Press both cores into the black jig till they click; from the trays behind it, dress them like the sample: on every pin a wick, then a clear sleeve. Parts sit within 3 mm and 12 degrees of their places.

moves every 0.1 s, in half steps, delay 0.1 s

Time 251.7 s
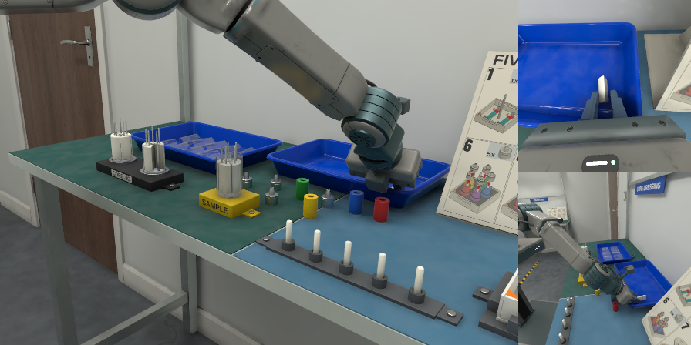C518 R563575443538572559584500446022e467489394

hold
R500502500500500500488
R500500500
hold
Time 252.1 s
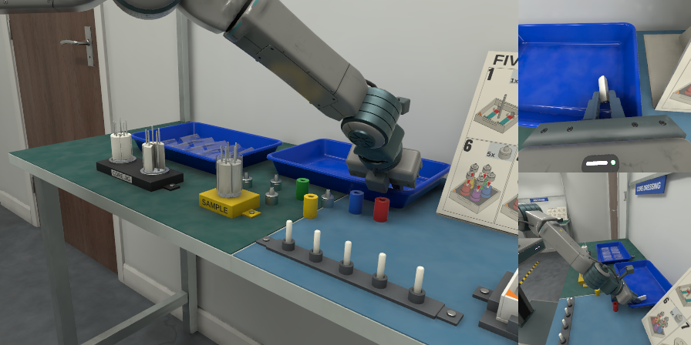C518 R563575443538572559584500446014e467488394

hold
hold
hold
hold
hold
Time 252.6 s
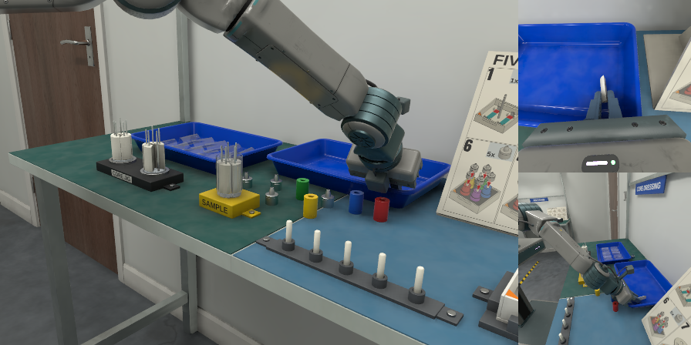C518 R563575443538572559584500446011e467488394

R500494500
R499484502500502503500
R493464503504504505500
R483448503506510512500
R468430504512520521500
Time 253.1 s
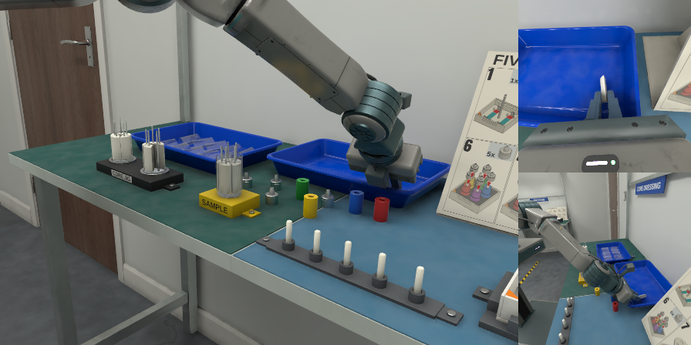C518 R562571444537572559583503445011e466482395

R445422507517528532500
R419420510523538544500
R397424512526544553500
R382434516527550559500
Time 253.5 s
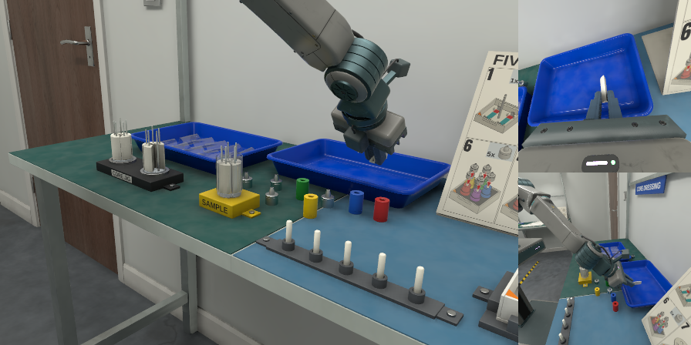C518 R546553446532572561560535428011e458459396

R374442517526552563500e440394498
R368452516525554568500
R365456516525556568500
R364464518524556569500
